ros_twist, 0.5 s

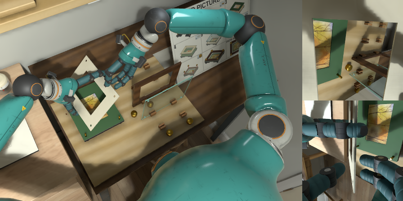R 464 19 1025, -7 67 -74, 8 -74 -67, 20, tips 0 -19 145, 12 18 146, -12 18 147. L 508 82 952, 4 -68 -73, 9 -73 68, 126, tips 0 87 137, 12 -89 137, -12 -89 137. Base. Camera 63 218 1728, 36 -34 -87, -54 -83 10

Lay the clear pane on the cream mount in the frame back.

right_twist: {linear: {x: -0.041, y: -0.150, z: 0.031}, angular: {x: -0.28, y: -0.33, z: 0.75}}
right_gripper: {position: 0.023}
right_thumb: {thumb_x: 0.000, thumb_y: 0.000, thumb_z: 0.000}
right_index: {index_x: 0.000, index_y: 0.000, index_z: 0.000}
right_middle: {middle_x: 0.000, middle_y: 0.000, middle_z: 0.000}
left_twist: {linear: {x: 0.000, y: 0.006, z: -0.054}, angular: {x: 0.61, y: -0.03, z: -0.08}}
left_gripper: {position: 0.126}
left_thumb: {thumb_x: 0.000, thumb_y: 0.004, thumb_z: -0.001}
left_index: {index_x: 0.000, index_y: 0.002, index_z: 0.001}
left_middle: {middle_x: 0.000, middle_y: 0.000, middle_z: 0.000}
cmd_vel: {linear: {x: 0.000, y: 0.000}, angular: {z: 0.000}}
